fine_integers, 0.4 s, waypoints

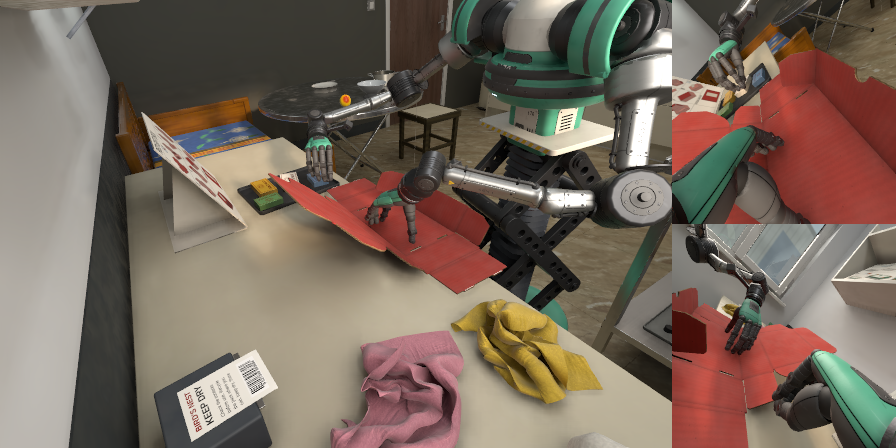R 532 -158 875, 9 55 -83, 14 82 55, 0, tips 14 39 124, 21 48 125, 4 50 124, -12 51 122, -28 53 110. L 425 80 815, 2 -2 -100, -32 95 -3, 96, tips 15 11 123, 21 -104 125, 4 -106 125, -13 -107 122, -28 -104 102. Base. Camera 717 743 1298, -18 -82 -54, -96 26 -8
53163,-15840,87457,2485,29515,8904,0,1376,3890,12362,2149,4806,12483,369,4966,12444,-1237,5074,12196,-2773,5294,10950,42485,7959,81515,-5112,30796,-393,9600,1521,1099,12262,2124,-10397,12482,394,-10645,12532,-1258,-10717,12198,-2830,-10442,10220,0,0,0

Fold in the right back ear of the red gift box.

59202,-13817,83842,5102,28062,9912,0,1466,4237,12260,2136,5035,12492,367,4972,12445,-1241,5089,12203,-2788,5305,10955,42231,8077,80309,-5053,31003,97,8662,1535,715,12318,2136,-10586,12466,496,-10141,12631,-1258,-10699,12203,-2828,-10444,10232,2,2,0
